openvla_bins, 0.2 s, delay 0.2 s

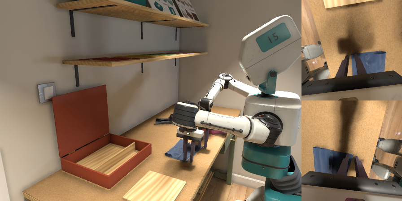R 308 268 1289, -1 97 26, 87 14 -48, 24. L 198 306 1140, -1 97 26, -87 -14 48, 25. Base. Camera 596, -1 -97 -25

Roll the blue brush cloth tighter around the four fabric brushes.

128 129 128 128 128 128 48 128 129 128 128 128 128 49 128 128 128
